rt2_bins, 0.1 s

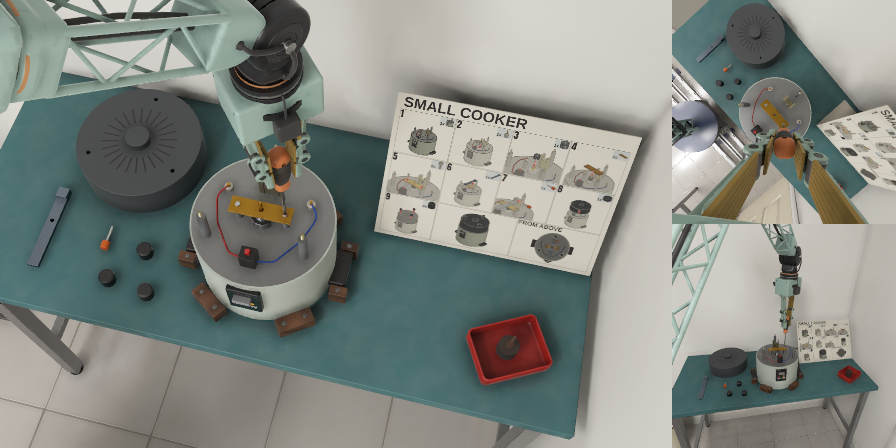R 725 -458 1116, 2 0 -100, 65 -76 1, 31. Base. Camera 168 -679 2141, 43 10 -90, 24 -97 0

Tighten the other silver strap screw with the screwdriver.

0 128 128 128 128 128 98 254 128 128 128
